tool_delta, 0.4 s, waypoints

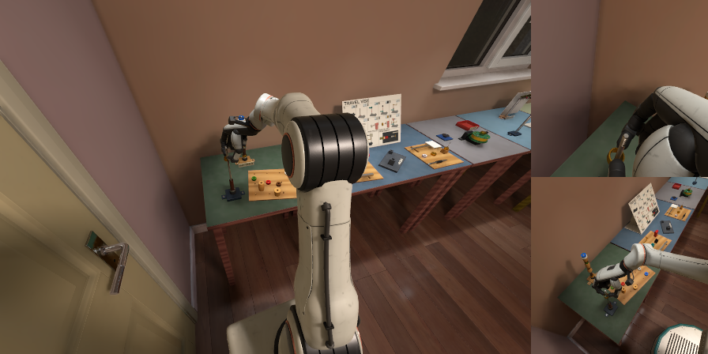R -158 513 679, -31 93 -20, -53 1 85, 7, tips 24 46 155, 25 85 157, 9 63 92, -14 60 82, -31 59 74. Camera 738, 0 67 74, 100 0 0

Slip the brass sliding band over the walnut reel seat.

R469500572500500500493t501507497i501493497m500500498r500501498l500500499
